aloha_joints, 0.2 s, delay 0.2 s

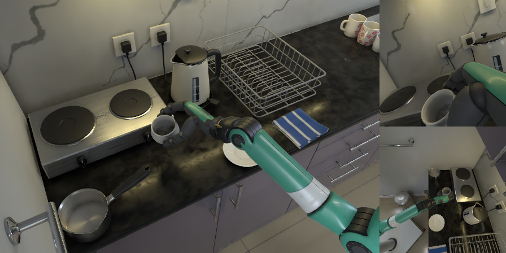R joints 25 5 104 7 -42 53, 721 -225 151, 77 27 -58, 43 -89 15, 77, tips 21 9 153, 30 105 155, 5 108 154. Camera 466 386 873, 19 -65 -73, -96 -29 1
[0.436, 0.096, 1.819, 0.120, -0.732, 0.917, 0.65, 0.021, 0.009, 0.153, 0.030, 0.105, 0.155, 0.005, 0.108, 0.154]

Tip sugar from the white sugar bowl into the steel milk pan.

[0.233, 0.167, 1.782, -0.159, -0.733, 0.925, 0.52, 0.023, 0.037, 0.150, 0.030, 0.086, 0.153, 0.006, 0.098, 0.153]
